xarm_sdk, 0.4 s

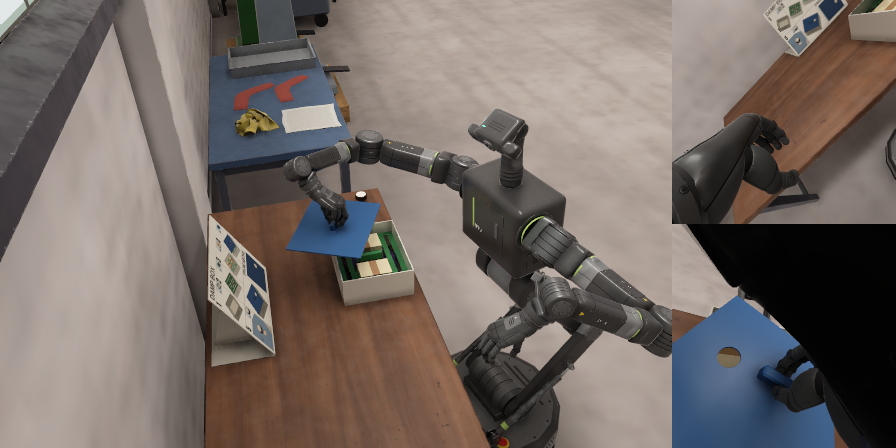R 451 -311 230, -1 0 -100, -75 66 1, 13, tips 15 31 124, 25 59 126, 7 60 125, -10 43 56, -22 42 51. L 310 387 214, 0 0 -100, -90 44 0, 40, tips 15 -19 125, 21 -74 125, 4 -75 125, -12 -75 121, -28 -76 109. Base. Camera 1015 1189 1356, -29 -76 -58, -91 40 -7
right.set_servo_cartesian([450.9, -311.3, 230.0, 179.7, -0.1, -131.2])
right.set_gripper_position(113)
right.move_thumb(15.2, 31.4, 124.2)
right.move_index(24.6, 58.7, 125.7)
right.move_middle(6.7, 59.6, 125.2)
right.move_ring(-9.8, 42.9, 55.9)
right.move_little(-21.9, 41.7, 51.1)
left.set_servo_cartesian([309.9, 387.4, 213.8, 179.9, -0.2, -116.0])
left.set_gripper_position(358)
left.move_thumb(14.8, -19.1, 124.7)
left.move_index(21.3, -74.4, 125.3)
left.move_middle(4.0, -74.5, 125.0)
left.move_ring(-12.3, -74.6, 121.4)
left.move_little(-27.8, -76.4, 108.7)
base.move(0.0, 0.0, 0.0)

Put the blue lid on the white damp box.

right.set_servo_cartesian([450.7, -249.4, 189.6, 179.7, -0.3, -113.3])
right.set_gripper_position(0)
right.move_thumb(17.1, 50.4, 118.2)
right.move_index(22.2, 47.8, 121.7)
right.move_middle(6.0, 50.9, 121.2)
right.move_ring(-9.9, 43.2, 55.8)
right.move_little(-21.5, 41.7, 51.1)
left.set_servo_cartesian([310.0, 388.0, 214.0, 180.0, -0.1, -116.0])
left.move_middle(3.8, -75.1, 125.1)
left.move_little(-28.5, -76.4, 109.2)
base.move(0.0, -0.2, 0.0)
